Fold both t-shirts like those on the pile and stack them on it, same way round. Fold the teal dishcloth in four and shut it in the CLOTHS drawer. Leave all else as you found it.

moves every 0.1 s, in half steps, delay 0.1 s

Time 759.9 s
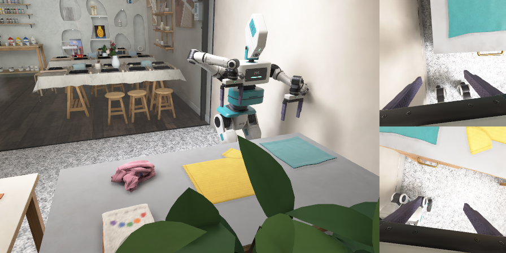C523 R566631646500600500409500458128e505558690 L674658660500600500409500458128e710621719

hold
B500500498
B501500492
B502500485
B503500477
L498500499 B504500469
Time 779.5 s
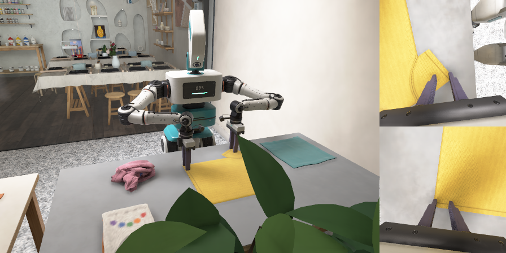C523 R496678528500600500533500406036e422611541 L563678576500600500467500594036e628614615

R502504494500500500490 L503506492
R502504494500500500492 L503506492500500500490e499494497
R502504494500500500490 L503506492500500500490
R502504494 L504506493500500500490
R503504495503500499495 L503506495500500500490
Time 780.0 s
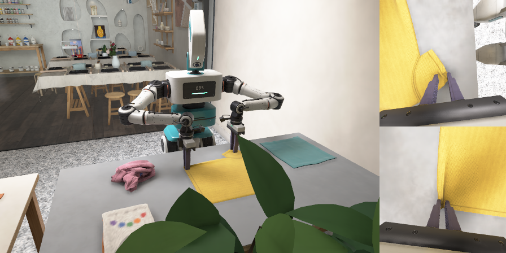C523 R496678526500600500533500406013e422611541 L564678574500600500467500594026e628613614

R504504493 L504506493
R502504494500500500500 L502506494500498500492
R502504494500500500495 L503506492500498500492
R502504494500500500500 L502506494500500500492
L502506497
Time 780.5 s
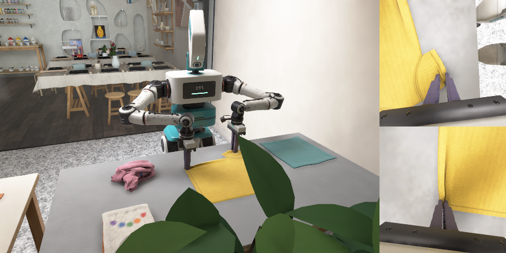C523 R497678525500600501533500406004e423611540 L564678573499600500466500594008e628613614

L501506498501500498495
hold
hold
hold
hold
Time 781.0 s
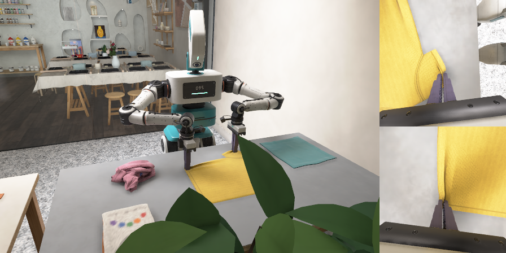C523 R497678525500600500533500406004e423611540 L564678573500600500466500594004e628613613

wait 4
R501502498502500501500 L501496498
R501498496503500502500 L503486495
R501494496504500501500 L504476491
R502490497504500501500 L503470488
R502486497505500503500 L505466484502500501500
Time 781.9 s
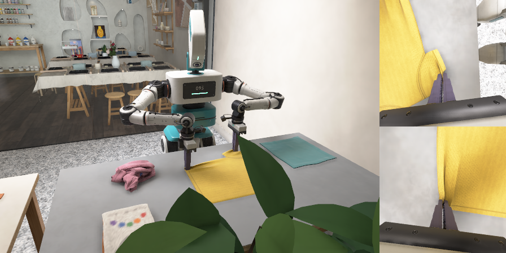C523 R497677524499600503533503406004e424610540 L565675572500600500466500594004e628612613

R502486494505500503500 L507464478
R503486492506500502500 L509462472502500501500
R504486491506500502500 L512462467
R503486488508500503500 L516462458502500501500
R504486486508500503500 L517466452
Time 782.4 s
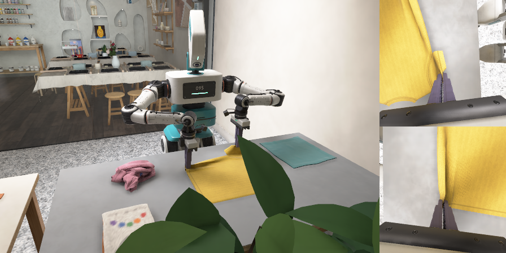C523 R497673522497600508533508406004e427609539 L567664565499600501466498594004e627607610

R505488484508500503500 L519470446503500499500
R507488486508500503500 L521472439
R507492483508500503500 L523480436500500500500
R507494483509500504500 L524488434500500500500
R506496480509500504500 L523496432500500500500
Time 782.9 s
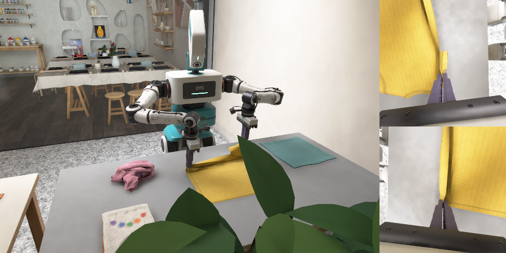C523 R499670518495599516533517407004e434607537 L573656549499600504466496594004e622603602

R506498480508500503500 L523504432500500500500e474490471
R507502483508500503500 L524512434500500500500e470492469
R505506484507500504500 L523518436500500500500e468500469
R505508484507500504500 L520526444e470502473
R504510486508500503500 L519532450
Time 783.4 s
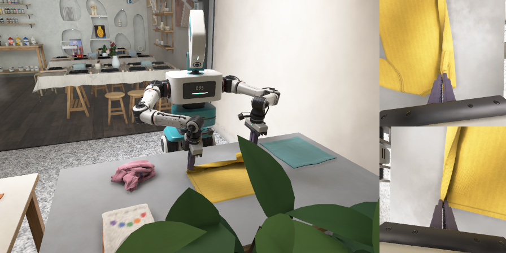C523 R501670513491596525532527409004e444607536 L580658529497600507466493594004e612601592

R505510489506500502500 L517534456500500500500
R504512491506500502500 L513536463
R503512492505500503500 L510536471
R502512494505500503500 L508534477
R501510496505500503500 L508532481500500500500
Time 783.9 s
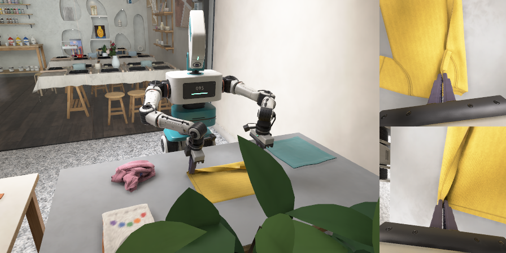C523 R502673510489594531531533411004e452608536 L584668519497600507466492594004e604604586

R499510497506500502500 L504530486
R501510498 L502526489
R501508498502500501500 L503520492
R501504498502500501500 L502512497
R500502500
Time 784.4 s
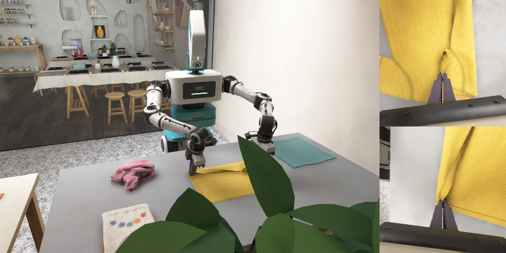C523 R502675509488593535531537412004e455609536 L585675516497600508467492594004e600607584

hold
hold
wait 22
R500502500500500500518 L500500500500500500518
hold
hold
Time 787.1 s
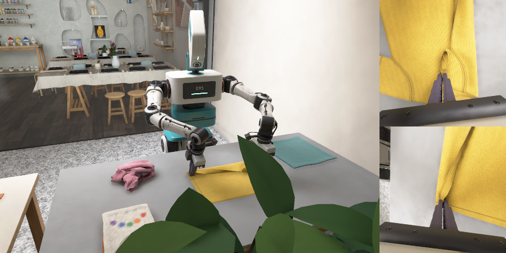C523 R502675509488593535531537412004e455609536 L585675516497600508467492594004e600607585

hold
hold
hold
hold
hold
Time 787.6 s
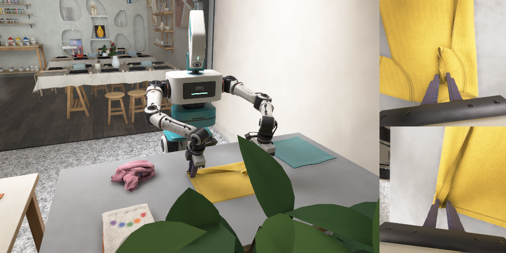C523 R502675509488593535531537412022e455609536 L585675516497600508467492594022e600607585

R502500497 L501500496
R505500489494500498500 L502500489497500498500
R506498480491500496504 L504498486492500497504
R508496477489500495500 L507496483491500496500
R510494473486500496507e495484497 L509494479489500495507
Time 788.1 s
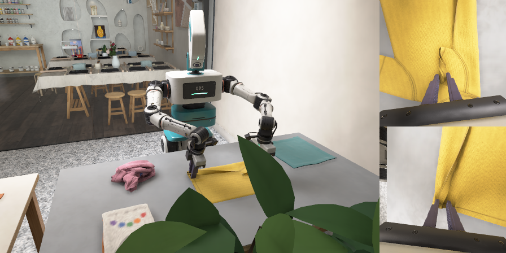C523 R503675506489594531531533411022e455608536 L586675514499600504466496594022e601606585

R510492471484500495500 L508492477488500497500
R511488469484500495500 L509488475488500497500
R513484466483500493500 L510484473486500496500
R513478466483500493504 L510478473486500496504
R512472467484500495500 L509472475486500496500
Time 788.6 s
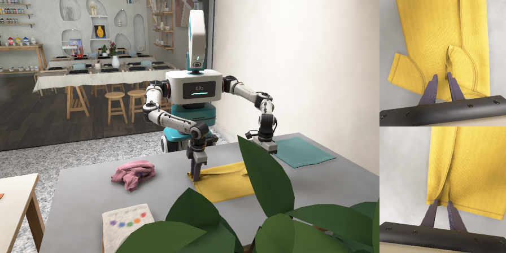C523 R506672498494598518532519407029e453605535 L588672507502600493467507594029e602605585

R511468469484500495500 L508468477489500495500
R510466471484500495500 L507468478491500496500
R508468474486500496503 L505468482491500496503
R509470479491500496500 L505470484492500497500
R506478487494500498500 L505480489494500498500
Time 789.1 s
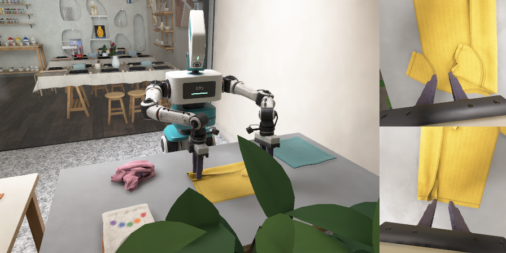C523 R509664490499600503533503406036e451600535 L590663501506598483467518593036e603602586

hold
R501498498
R500500500
hold
hold
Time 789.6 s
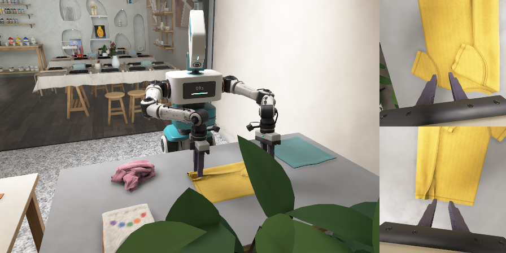C523 R510661488499600500533501406036e452599535 L591661500507598480467521592036e604601586

B501500499
B502500498
B503500498
B504500497
B504500496
B505500496
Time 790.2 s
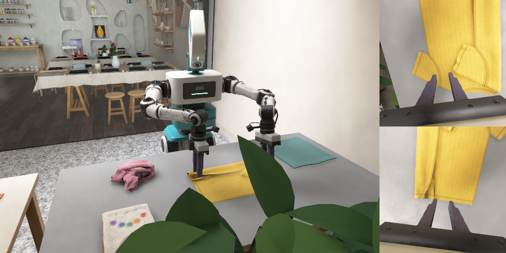C523 R509661487499600500532501405036e451599534 L590661498507598480468521592036e604601584

B506500495
B507500495
B508500494
B509500493
B509500493
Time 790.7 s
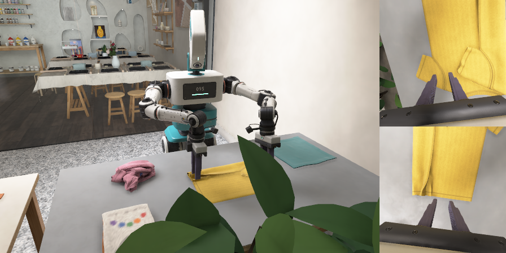C523 R507661483499600500530501405036e450599531 L588661492506598480470521593036e604601577

B509500493
B509500493
B510500492
B510500492
B511500492
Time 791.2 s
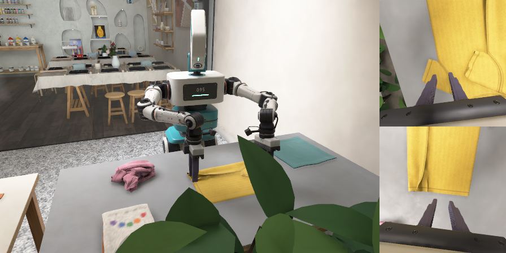C523 R504661478499600501527501404036e448599528 L585661485506598480473521594036e603601569

B511500492
B510500492
B510500492
B510500492
B510500492
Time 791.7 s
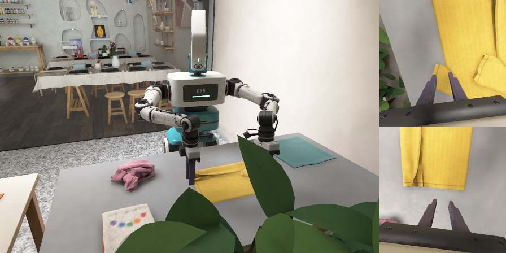C523 R501661473499600501525501403036e447599524 L582661477505598480475521595036e603601562

B509499492
B509499493
B509500494
L500500500 B508501494
B507500494
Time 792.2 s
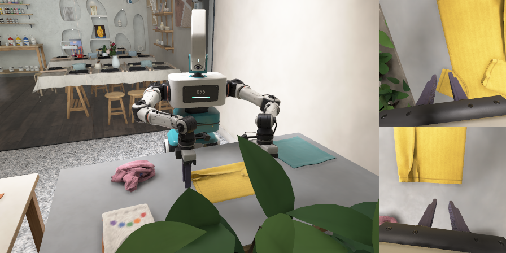C523 R497661468500600501522501402036e445599521 L579661470505598479478521595036e602601554

B506500495
B505500496
B505500496
B504500497
B503500498
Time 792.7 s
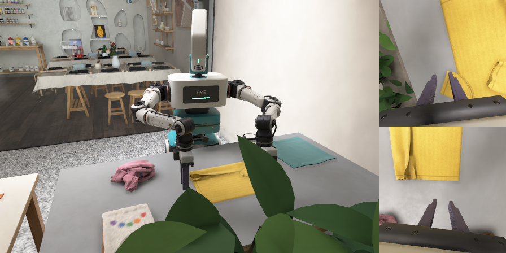C523 R495661465499600501520501402036e444599519 L577661465504598479480521596036e601601549

B502500498
hold
hold
hold
hold
hold
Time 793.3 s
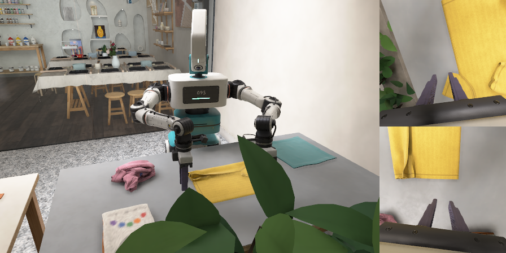C523 R494661464499600501519501402036e443599518 L576661464504598479480521596036e601601548

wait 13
R508500498 L508500503
R518500498500498500500 L517500504502498501500
R528502497500496500500 L526502508504496501500
R533504498498496499497 L529504510506496502500
R538506496498494499500 L537508510506494502500
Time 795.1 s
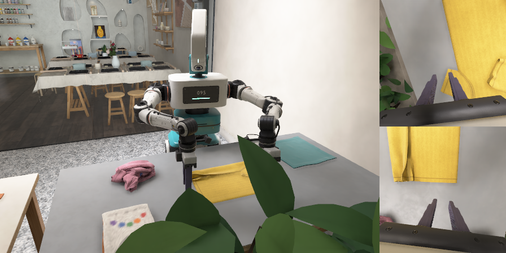C523 R500661463500600500522500402036e449599518 L581661466504598482478518596036e603601549

R544508495498494499500 L541510510506494502500
R544514495498494499500 L542514513508494503500
R544518495497492501495 L542516513508492503500
R539520495497492501500 L538520511509492501500
R535522497498492499500 L536522511509492501500
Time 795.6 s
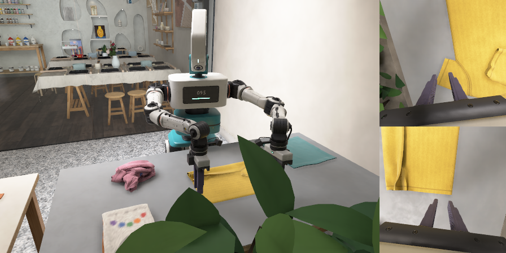C523 R511665462500600499528499404031e459600519 L592665469503599489472512595036e605602550

R528524497498492499500 L528524509509492501500
R522524500498492499500 L524524506508494503500
R514528500 L520528506506496502500
R510530499 L517530504504498501500
R507530500 L511530502
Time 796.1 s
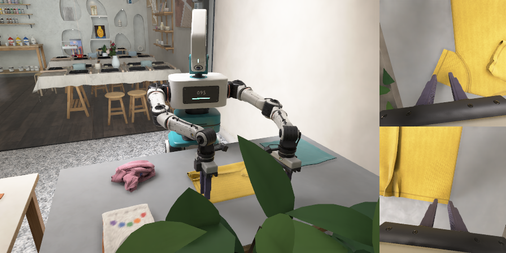C523 R517673462501600499533499406031e468604520 L599673471501600497466503594036e602605548

R506528499 L508528503503500499500
R504524501 L506522502
R502518501 L503516499502500501500
L503510499
R501506498500500500497
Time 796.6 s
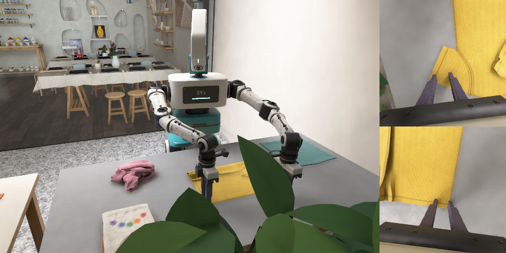C523 R518678462501600498533498406031e470606521 L600677471500600498466502594036e599607547

hold
hold
R500506500500500500509
hold
hold
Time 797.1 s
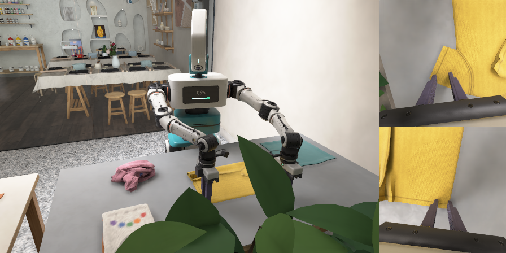C523 R518678462500600498533498406028e470606521 L600677471500600498466501594036e599607547

hold
hold
hold
hold
R502506501500500500495 L501506503500500500493
R501506503500500500490 L499506504500500500490
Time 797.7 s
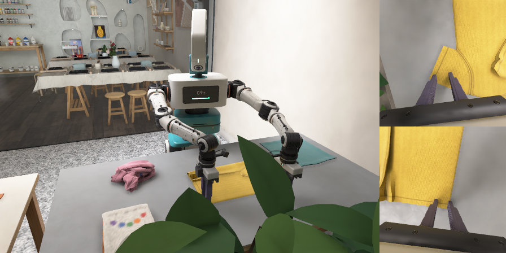C523 R518678462500600498533498406030e470606521 L600677471500600498466502594036e599607547

R499506504 L498506506501500498490
R498506506500500500490 L498506506501500498490
R498506503500500500495 L499506504500500500492
R497506505500500500490 L498506506500500500490
R498506503 L498506506500500500494
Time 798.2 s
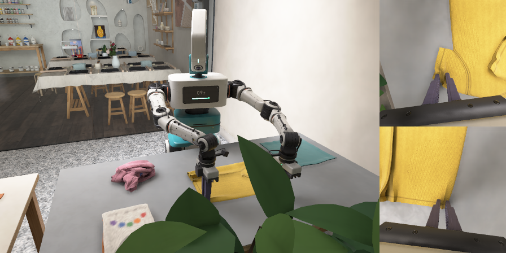C523 R518678463500600498533498406009e468607521 L600677473501600498467502594016e601607548

R498506503501500498497 L498506506500500500492
R497506505 L498506506
R497506505 L498506506502500501495
R498506506 L497506508
R498506506 L498506506
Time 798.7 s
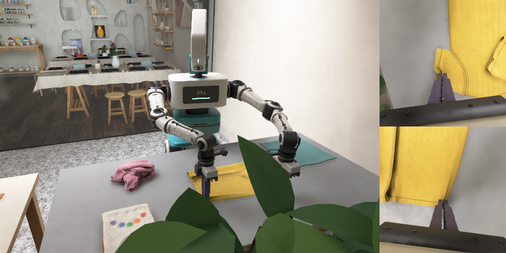C523 R517678464501600498533498406005e465607520 L599677474501600498467502594004e604608550

L499506504
L499506504
hold
hold
hold
R498502503500500500500 L499498504498500499500
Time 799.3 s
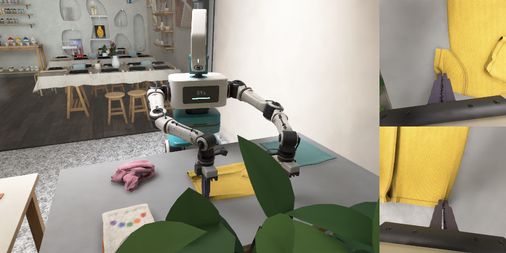C523 R517678465501600498533498406005e464607520 L599677475501600498467502594004e605608550

R498498503497500501500e486494496 L498488506
R498494503496500499500e479492496 L497478508497500501500e524486514
R497490505497500498500 L495470511496498499500
R497488505495500497500 L495466518495500497500
R498486506494500498500 L493464522494500498500
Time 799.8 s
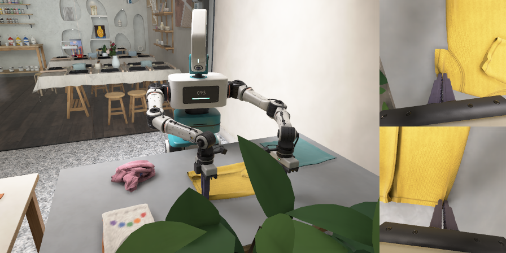C523 R517676466502600495533494406005e458606519 L598672477502600495466506594004e613606555

R497484508494500498500 L490464527496500499500
R497486512492500497500 L488464533496500499500
R494486513492500497500 L485464541494500498500
R495488516492500497500 L483466548494500498500
R495488518492500497500 L482472553494500498500
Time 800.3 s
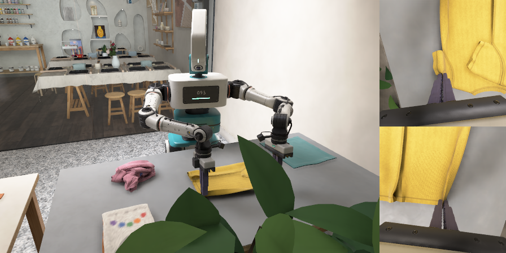C523 R516672468504599488533487407005e451605519 L595663485504599489467512594004e622604561

R492490519492500497500 L482478557494500498500
R491494521493500496500 L479486561492500497500
R493496522493500496500 L478492562492500497500e529496536
R493498522492500497500 L477502561495500497500e526496534
R494500520492500497500 L478510559495500497500
